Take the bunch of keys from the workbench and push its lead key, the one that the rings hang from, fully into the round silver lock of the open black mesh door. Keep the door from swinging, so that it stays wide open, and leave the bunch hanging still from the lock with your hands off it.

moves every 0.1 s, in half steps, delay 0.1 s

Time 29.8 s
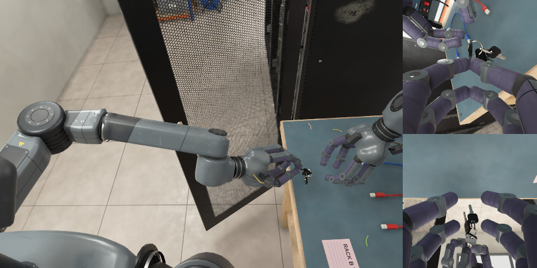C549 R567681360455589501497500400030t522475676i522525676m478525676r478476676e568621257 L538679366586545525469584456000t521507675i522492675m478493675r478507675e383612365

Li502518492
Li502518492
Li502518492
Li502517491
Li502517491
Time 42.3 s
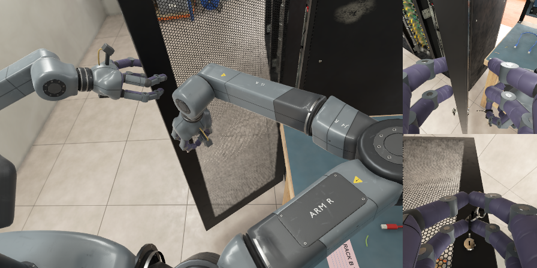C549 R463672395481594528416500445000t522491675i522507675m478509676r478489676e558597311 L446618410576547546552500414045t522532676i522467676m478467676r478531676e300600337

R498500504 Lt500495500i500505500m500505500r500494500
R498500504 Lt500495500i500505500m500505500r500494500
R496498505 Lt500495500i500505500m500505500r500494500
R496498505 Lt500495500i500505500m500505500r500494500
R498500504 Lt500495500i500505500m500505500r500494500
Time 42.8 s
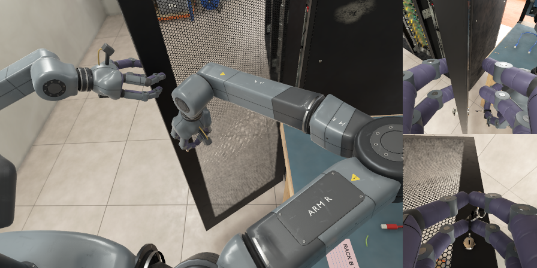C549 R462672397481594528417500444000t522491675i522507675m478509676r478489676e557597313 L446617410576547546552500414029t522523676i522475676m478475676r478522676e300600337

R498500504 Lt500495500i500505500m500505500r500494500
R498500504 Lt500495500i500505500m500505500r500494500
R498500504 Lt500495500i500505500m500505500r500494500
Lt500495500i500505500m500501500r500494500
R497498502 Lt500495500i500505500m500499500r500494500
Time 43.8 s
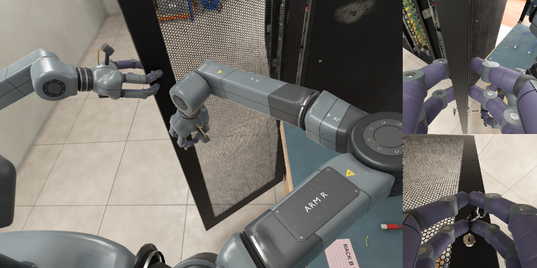C549 R461672399481594528417500444000t522491675i522507675m478509676r478489676e556597315 L446618410576547546552500414003t522507676i522485676m478480676r478507677e300600337

Lt500483489i500531484m500531485r500471482
Lt500477486i500539477m500537480r500463475
Li500538477m500534481
L498498497500498500500t500480488m500532482
Lm500532483
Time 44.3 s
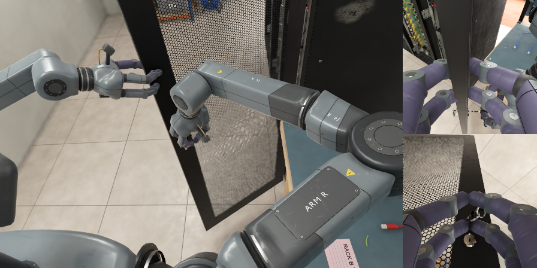C549 R461672399481594528417500444000t522491675i522507675m478509676r478489676e556597315 L446618410576547545551500414000t522504673i522488675m478487674r478504675e300600337

hold
Lr500465477
hold
R499498498
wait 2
R497498499
R496498500
R495500503
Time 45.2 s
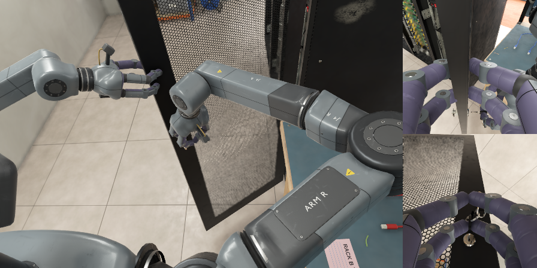C549 R461672399481594528417500444000t522491675i522507675m478509676r478489676e556597315 L446618410576547545552499414000t522504673i522488675m478487674r478504674e300600337

hold
R498498501
hold
hold
hold
R498500501
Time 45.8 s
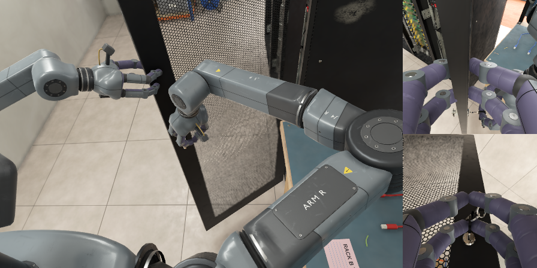C549 R460672400481594528417500444000t522491675i522507675m478509676r478489676e556597316 L446618410576547545552499414000t522504673i522488675m478487674r478504674e300600337

hold
R497500502
R497500502
R498500504
R498498504
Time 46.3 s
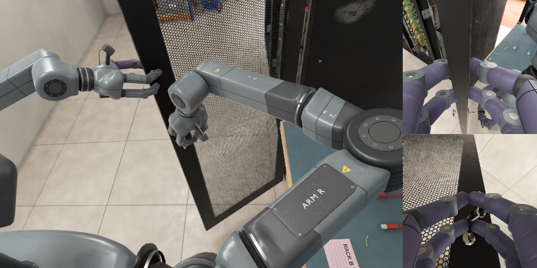C549 R460672400481594528417500444000t522491675i522507675m478509676r478489676e555597317 L446618410576547545552499414000t522504673i522488675m478487674r478504674e300600337

hold
R497498502
hold
Li500539476
hold
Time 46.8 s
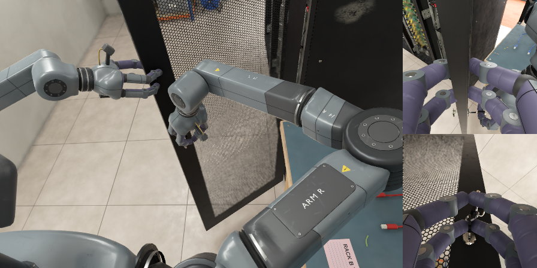C549 R460672401481594528417500444000t522491675i522507675m478509676r478489676e555596317 L446618410576547545552499414000t522504673i522488675m478487674r478504674e300600337

hold
R499500498
R501500497
R502498496
R501498494e500490496
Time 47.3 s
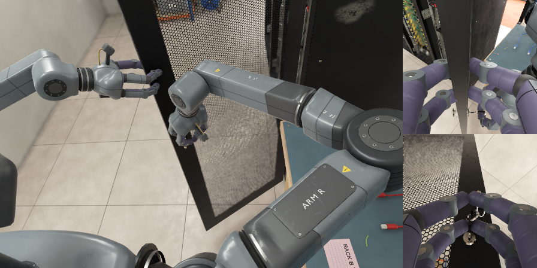C549 R460672400481594528417500444000t522491675i522507675m478509676r478489676e555597316 L446618410576547545552499414000t522505673i522488675m478487674r478504674e300600337

Re499492498 Le500490496
hold
hold
hold
hold
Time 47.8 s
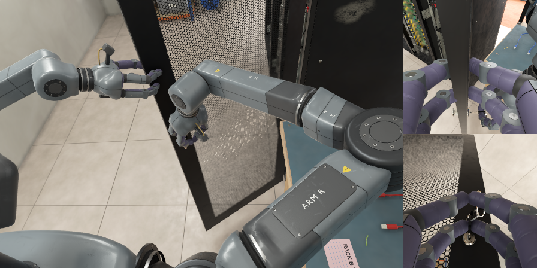C549 R460672400481594528417500444000t522491675i522507675m478509676r478489676e555596316 L446618410576547545552499414000t522505673i522488675m478487674r478504674e300599337

R502498499
hold
hold
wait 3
R498500501
R497500502
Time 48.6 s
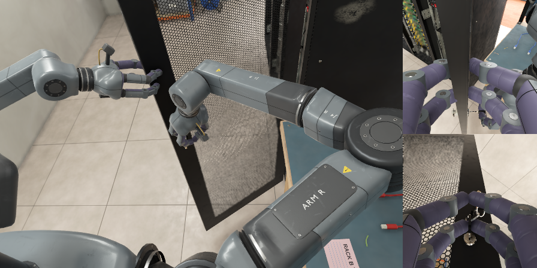C549 R461672400481594528417500444000t522491675i522507675m478509676r478489676e555596316 L446618410576547545552499414000t522504673i522488675m478487674r478504674e300599337

R495498503
R496498505
hold
hold
hold
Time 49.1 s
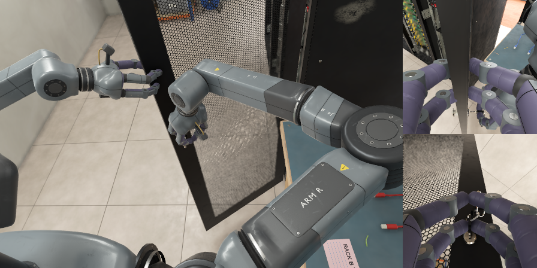C549 R460672401481594528417500444000t522491675i522507675m478509676r478489676e554596317 L446618410576547545552499414000t522505673i522488675m478487674r478504674e300599337

hold
R498498501
R495498503
R494498506
R494498506 Lt500481489m500531484
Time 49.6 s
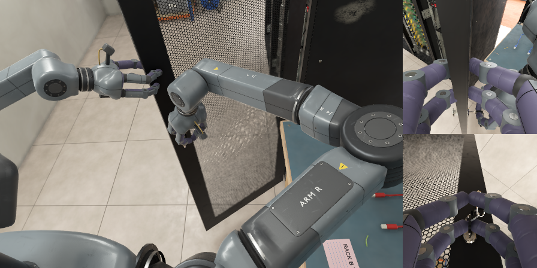C549 R459672402481594528417500444000t522491675i522507675m478509676r478489676e554595318 L446618410576547545552499414000t522505673i522488675m478487674r478504674e300599337

R494498506
R494498506
R495498508
R494498509
R493500507
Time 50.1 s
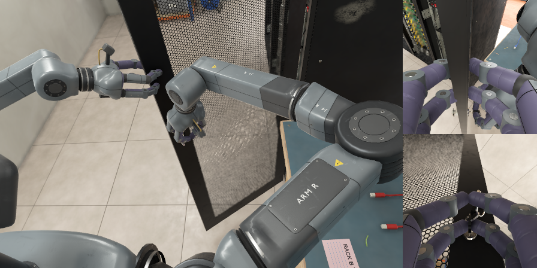C549 R458672404481594528417500444000t522491675i522507675m478509676r478489676e552595320 L446618410576547545552499414000t522505673i522488675m478487674r478504674e300599337

R495500508
R494498509
R494498509
R494500509
R495500508
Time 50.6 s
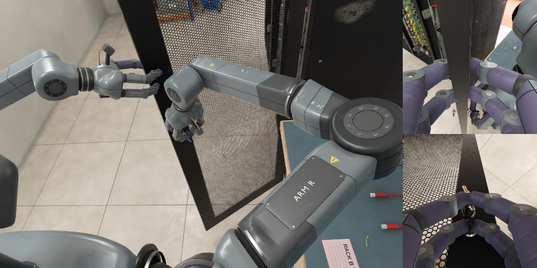C549 R457672406481594528417500444000t522491675i522507675m478509676r478490676e551595322 L446618410576547545552499414000t522505673i522488675m478487674r478504674e300599337

R496500505
R498500504
hold
R498498501 Li500540475r500465476
hold
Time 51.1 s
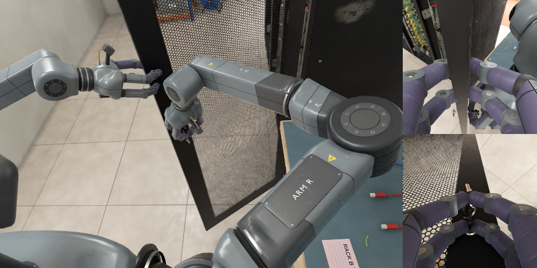C549 R456672407481594528417500444000t522491675i522507675m478509676r478490676e550595323 L446618410576547545552499414000t522505673i522488675m478487674r478504674e300599337

hold
hold
hold
hold
hold
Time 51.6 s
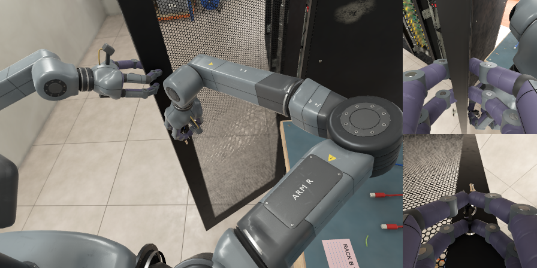C549 R456672407481594528417500444000t522491675i522507675m478509676r478490676e550595323 L446618410576547545552499414000t522505673i522488675m478487674r478504674e300599337

hold
hold
hold
hold
hold
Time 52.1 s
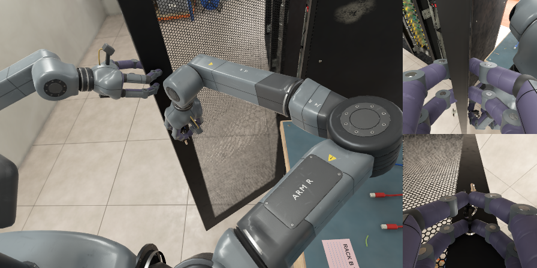C549 R456672407481594528417500444000t522491675i522507675m478509676r478490676e550595323 L446618410576547545552499414000t522505673i522488675m478487674r478504674e300599337

hold
hold
R499500498t500501500i500498499m500497499r500503499
R501498497t500498500i500503499m500501499r500500499
R501498497t500494501i500508501m500506500r500495500
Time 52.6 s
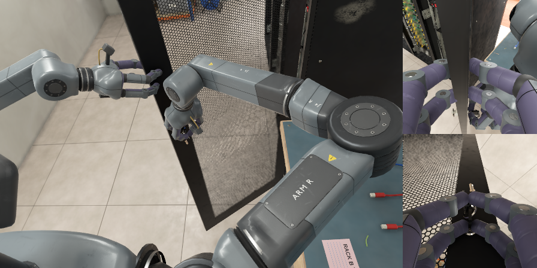C549 R456672407481594528417500444000t522490675i522508675m478510676r478489676e551595323 L446618410576547545552499414000t522505673i522488675m478487674r478504674e300599337

R501498497t500492501i500510501m500508500r500493500
R501496494r500493501
R504492491
R507490489r500499500
R508488486
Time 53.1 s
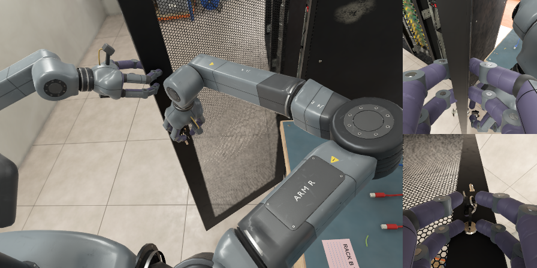C549 R457671406481594528417500444016t522482676i522517676m478517676r478482676e552595321 L446618410576547545552499414000t522505673i522488675m478487674r478504674e300599337

R508486483
R510486482
R513490483
R516496483t500505500i500495500m500497500r500504500
R517502482t500506500m500496500r500505500
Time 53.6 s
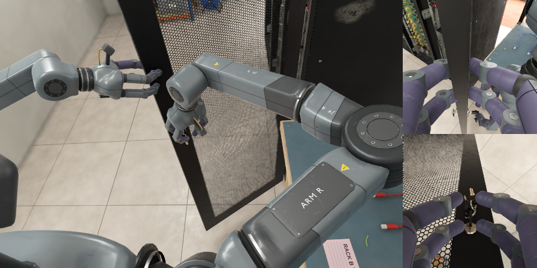C549 R460668401481594528417500444014t522483676i522517676m478517676r478483676e555595316 L446618410576547545552499414000t522505673i522488675m478487674r478504674e300599337

R518506484t500506500i500495500m500496500
R514508489t500506500i500494500m500496500r500505500
R506510494t500506500i500495500m500496500r500505500
R500510500t500505500i500494500m500496500r500505500
R498508501m500496500r500505500 Lt500481490i500540474
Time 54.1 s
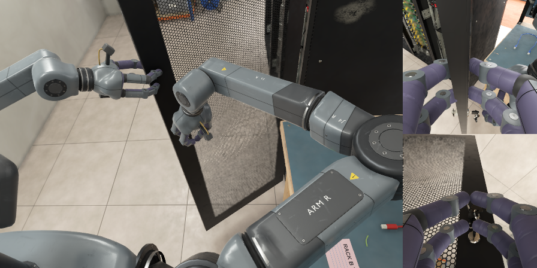C549 R463670399481594528417500444000t522492676i522510676m478512676r478490676e557597313 L446618410576547545552499414000t522505673i522488675m478487674r478504674e300599337

R498502504m500495500
R496498505t500502499i500497499m500498500r500501500
R494498506t500505498i500493497m500496498r500504498
R493498507
R492496510i500493497r500505498
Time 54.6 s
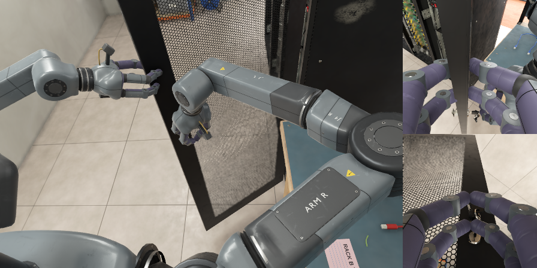C549 R462671401481594528417500444000t522493677i522508677m478509676r478493676e556597315 L446618410576547545552499414000t522505674i522488675m478487674r478504674e300599337

R492496510i500493497e492488510
R493496511t500505498m500496499
R493496511t500504498
R492498510
R492498510i500494497
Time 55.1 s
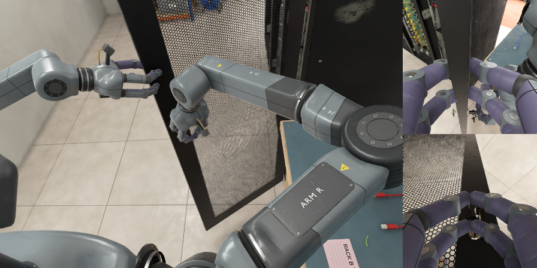C549 R461671403481594527417500444000t522493677i522508677m478508675r478493676e554595318 L446618410576547545552499414000t522504674i522488675m478486674r478504674e300599337

R494498509m500497499
R495498508t500503498r500504498
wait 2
Ri500495498
hold
Rt500503498m500498499
R498496501
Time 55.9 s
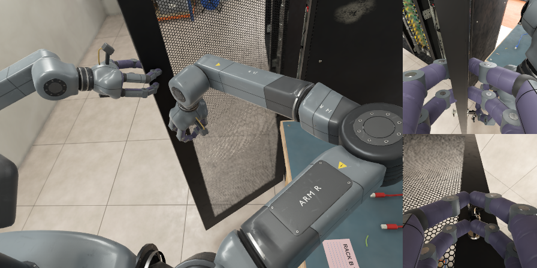C549 R460671404481594527417500444000t522492676i522508676m478508675r478493676e554595318 L446618411576547546552499415000t522504674i522488675m478486674r478504674e300599337

R502496496
R505498490r500503498
R509498485500500500500t500502499i500496498m500498499 Lt500486492i500532482m499524489r499473484
R512496478t500496500i500503500m500503500r500496500 Lt500495497i500512495m500508497r500490495
R515490472t500484501i500515501m500514501r500485501 Lt500501500i500499500m500499500r500501500
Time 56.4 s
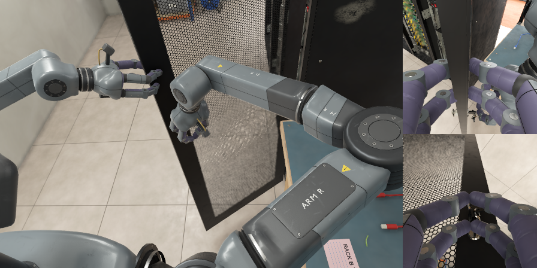C549 R462670402481594528417500444000t522492676i522508676m478509675r478493675e555596316 L446618410576547545552499414000t522505674i522488675m478487674r478504674e300599337

R518480468t500479500i500523500m500520501r500478501 Lt500502500i500498500m500498500r500501500
R519470467t500482500i500520500m500518501r500481501 L498498497t500503500i500497500m500498500r500502500
R519464470 Lt500504500i500497500m500497500r500503500
R517462471m500504500 Lt500515501i500488500m500487500r500517500
R515462472i500501500 Lt500523502i500479500m500476500r500525501
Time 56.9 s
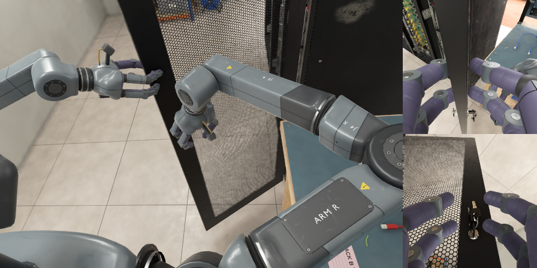C549 R467664394481594528417500444041t522470676i522530676m478529676r478471676e560597307 L446618410576547546552500414006t522509674i522484675m478482675r478507675e300599337

R516462473t500501500 Lt500528501i500474500m500468499r500531501
R515466474 Lt500521501i500483500m500481500
R512472478i500499500 L500500500m500495500r500513500
R509478485t500501500 L493500497m500504501
R505484490 L485500491m500505501
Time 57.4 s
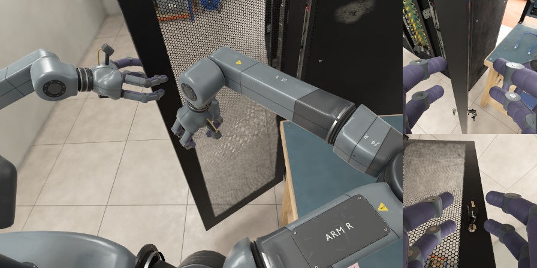C549 R471654387481594528417500444042t522470676i522531676m478530676r478470676e564598298 L446617410575547546552500415064t522541676i522458676m478454675r478541676e299599336

Ri500499500 L472500482
L462500476
R500500500 L453498473
L448500469
L451500469
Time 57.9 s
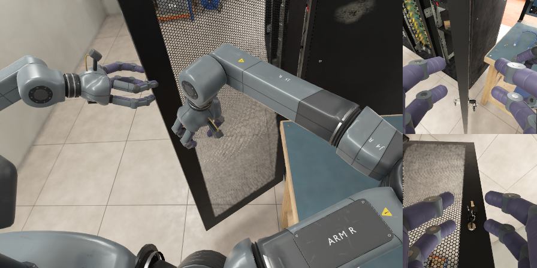C549 R472653386481594528417500444040t522471676i522530676m478530676r478470676e564598298 L436617404575547546552500415065t522542676i522458676m478458676r478542676e291603326

L457500472
L469500479
L480500487
L490500495
hold
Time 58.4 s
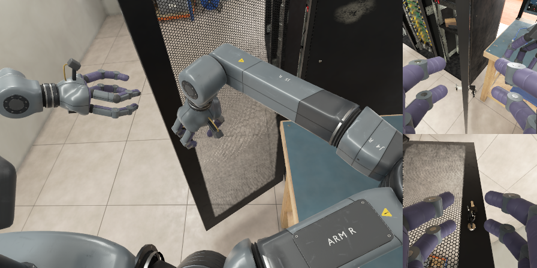C549 R472653386481594528417500444040t522471676i522530676m478530676r478470676e564598298 L427617398575547546552500415065t522542676i522458676m478458676r478542676e286606317

hold
hold
hold
hold
hold
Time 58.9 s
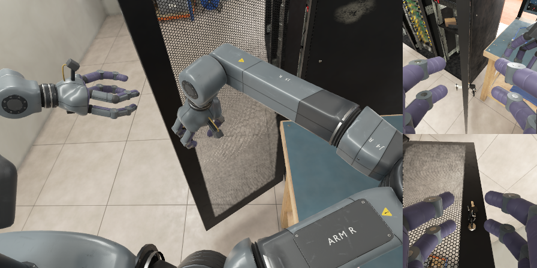C549 R472653386481594528417500444040t522471676i522530676m478530676r478470676e564598298 L427617398575547546552500415065t522542676i522458676m478458676r478542676e286606317

hold
hold
hold
hold
hold
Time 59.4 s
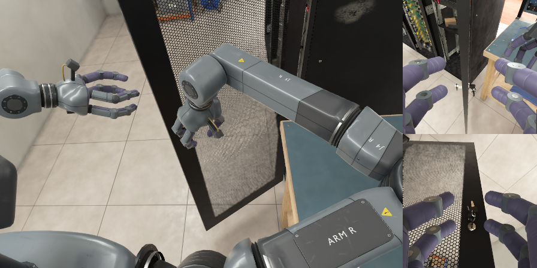C549 R472653386481594528417500444040t522471676i522530676m478530676r478470676e564598298 L427617398575547546552500415065t522542676i522458676m478458676r478542676e286606317

done
